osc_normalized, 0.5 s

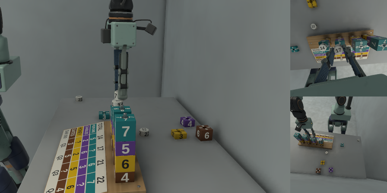R 432 -279 1012, 1 0 -100, 7 -100 0, 33. Base. Camera 308 -993 1197, 25 93 -27, 97 -25 4

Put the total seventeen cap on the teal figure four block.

[-0.025, -0.032, -0.049, 0.013, 0.006, 0.009, 0.68, 0.000, 0.000, 0.000]
